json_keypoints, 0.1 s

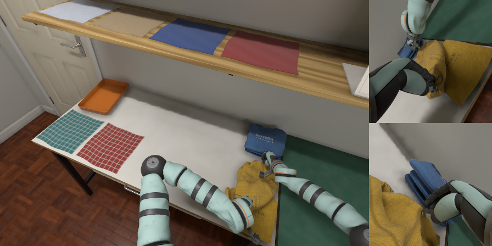R 752 -18 829, 33 9 -94, 90 26 34, 8, tips 12 30 103, 18 49 105, 3 51 105. L 426 60 907, 0 0 -100, -95 31 0, 0, tips 11 -36 104, 18 -42 106, 4 -36 103. Base. Camera 117 202 1641, 64 22 -74, 38 -92 5
{"right": {"points": [713.0, -29.3, 942.3, 740.0, -21.7, 824.8, 764.9, -14.6, 834.2], "thumb": [12.4, 29.5, 103.4], "index": [18.3, 48.7, 104.9], "middle": [3.1, 50.5, 105.0]}, "left": {"points": [426.0, 59.9, 1026.6, 416.1, 62.8, 906.6, 435.2, 56.7, 906.6], "thumb": [11.0, -36.3, 103.8], "index": [18.5, -42.5, 105.6], "middle": [3.8, -35.9, 102.7]}, "base": [0.0, 0.0, 0.000]}

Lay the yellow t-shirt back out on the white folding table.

{"right": {"points": [710.5, -30.0, 945.2, 724.0, -26.2, 822.6, 775.8, -11.4, 842.1], "thumb": [12.8, 14.5, 104.0], "index": [17.8, 63.6, 104.5], "middle": [3.2, 63.0, 105.1]}, "left": {"points": [426.1, 59.9, 1026.5, 416.3, 62.9, 906.6, 435.3, 56.8, 906.5], "thumb": [19.3, -72.6, 78.9], "index": [14.4, -14.7, 88.6], "middle": [4.9, -28.1, 96.8]}}
